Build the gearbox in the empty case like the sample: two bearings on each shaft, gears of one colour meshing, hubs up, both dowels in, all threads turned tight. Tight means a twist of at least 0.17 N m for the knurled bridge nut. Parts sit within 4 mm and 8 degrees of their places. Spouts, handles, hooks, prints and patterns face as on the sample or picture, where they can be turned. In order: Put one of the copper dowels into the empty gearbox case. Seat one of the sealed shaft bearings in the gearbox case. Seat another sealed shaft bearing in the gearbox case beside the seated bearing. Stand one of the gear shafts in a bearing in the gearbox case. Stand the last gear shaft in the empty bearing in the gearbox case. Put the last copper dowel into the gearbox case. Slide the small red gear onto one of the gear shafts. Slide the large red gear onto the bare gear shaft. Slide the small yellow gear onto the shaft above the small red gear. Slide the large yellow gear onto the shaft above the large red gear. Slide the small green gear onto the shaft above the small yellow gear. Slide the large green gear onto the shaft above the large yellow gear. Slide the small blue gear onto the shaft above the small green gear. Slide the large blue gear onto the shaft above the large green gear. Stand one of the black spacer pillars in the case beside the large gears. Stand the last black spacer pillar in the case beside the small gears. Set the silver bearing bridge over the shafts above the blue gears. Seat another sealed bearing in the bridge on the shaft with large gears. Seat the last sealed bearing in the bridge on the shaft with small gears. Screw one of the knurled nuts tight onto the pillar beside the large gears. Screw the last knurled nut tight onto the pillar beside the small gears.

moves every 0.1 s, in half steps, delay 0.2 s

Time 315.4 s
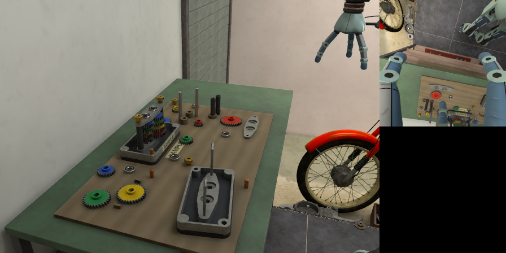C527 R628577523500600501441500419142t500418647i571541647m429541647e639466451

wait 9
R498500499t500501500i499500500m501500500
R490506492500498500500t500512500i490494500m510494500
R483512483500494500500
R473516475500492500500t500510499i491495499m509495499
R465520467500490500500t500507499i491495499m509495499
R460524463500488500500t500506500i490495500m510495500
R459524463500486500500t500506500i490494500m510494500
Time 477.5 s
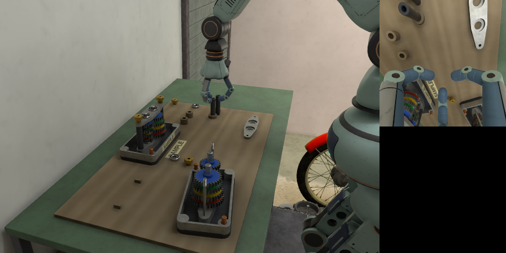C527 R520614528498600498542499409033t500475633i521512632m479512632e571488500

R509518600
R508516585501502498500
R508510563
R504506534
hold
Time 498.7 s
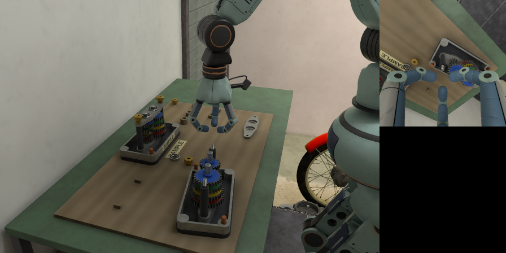C527 R514602444500600500482500402025t500479632i518510632m482510633e574477459

hold
Rt500497502i502502502m498501502
Rt500485511i513508511m487508511
Rt500463516i532519516m467519516
Rt500449512i545526512m455526512
Rt500460504i540523503m460523503
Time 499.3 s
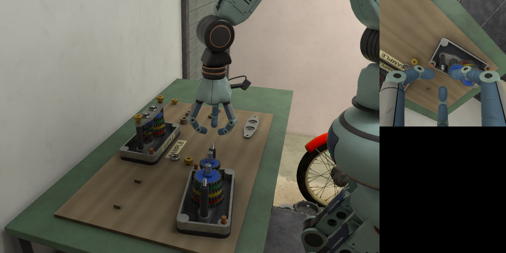C527 R514602444500600500482500402057t500463644i531518644m469518644e574477459

Rt500474498
hold
hold
hold
R509506516500508500500t500512500i490494500m510494500
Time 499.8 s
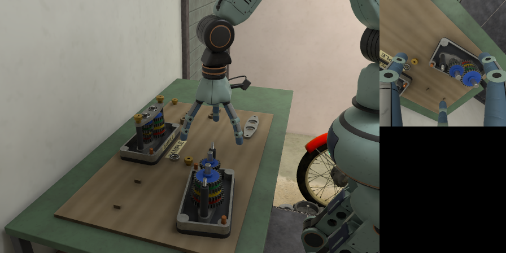C527 R514602444500600500482500402142t500419647i571541647m429541647e574477459

R516512536500520500500
R525516552498528499500t500511499i491495499m509495499
R530518563497534501500t500506499i491495499m508495499
R531520565499536502500t500505500i491494500m509495500
R533522566500538500500t500505500i490494500m510494500
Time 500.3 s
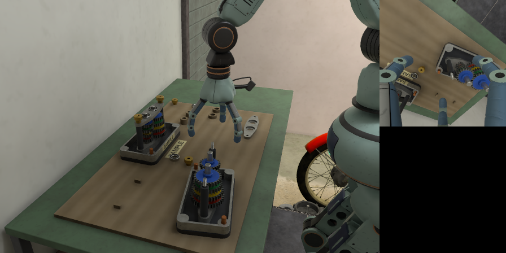C527 R520606457499600499460499408116t500433647i557533646m443533647e575476464

R531522565500536500500t500506500i489494500m510494500
R530522567500536500500t500507500i490494500m509494500
R530522567500536500500t500508500i490494500m510494500
R533520566500536500500t500508500i496497500m508495500
R533520566500538500500t500508500i496498500m504498500
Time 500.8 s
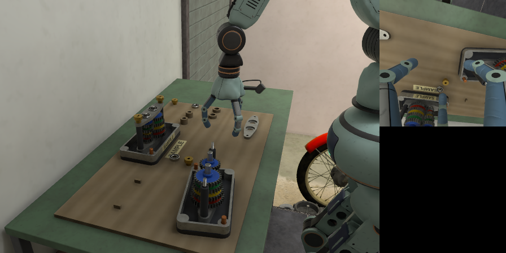C527 R528612474499600498433498426089t500442647i543525647m456525647e576476473

R531522565500538500500t500509500i497499500m503499500
R531522565502536501500t500508500
R531522565502536501500t500501499i494497499m506497499
R533522566500536500500t500503500i499499500m501499500
R532522568500536500500t500504499i495497499m505497499
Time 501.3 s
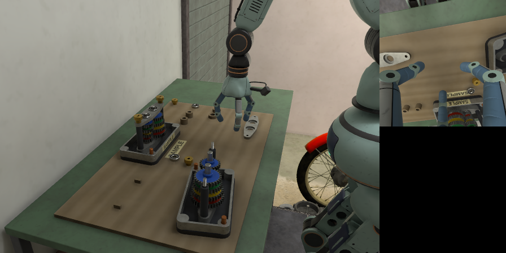C527 R536618492498600498411497454073t500454647i538522646m462522647e576477482

R530520567500536500500t500503500i502501500m498501500
R531520565502538501500
R531522565502538501500
R533522566500536500500
R533522566500536500500
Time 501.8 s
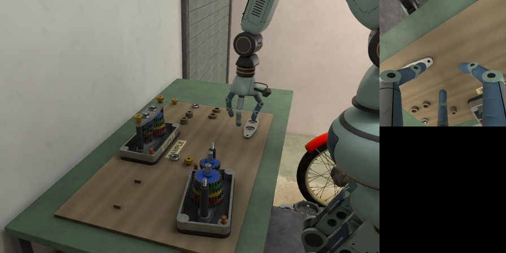C527 R545624510497600499401496488071t500456646i538522646m462522646e576481494

R530522567502538501500
R530522567502536501500
R530520563502534501500
R527518553502530501500
R520514542502524501500
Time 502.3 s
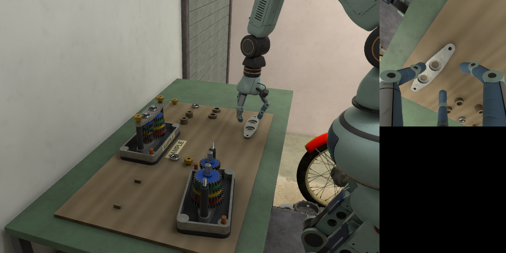C527 R553630529496600500403496522072t500456646i538522646m462522646e578486507

R510508523500514500500
hold
hold
hold
hold
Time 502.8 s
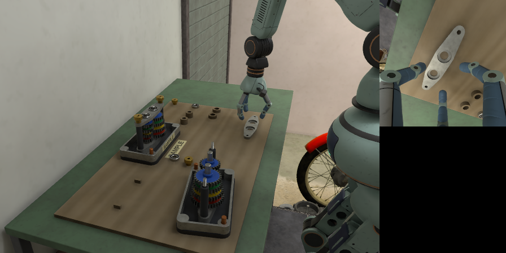C527 R556631535496600501406496533072t500456646i538522646m462522646e579487511

R499524502503500499500
R499548504
R499550502
R502538501
R503520499
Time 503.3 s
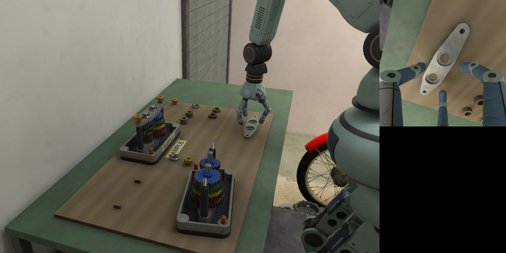C527 R556639535496600502406496533072t500456646i538522646m462522646e575493514

R500506500
hold
hold
Rt500505500i496498500m504497500
hold
Rt500505500i496498500m504498500
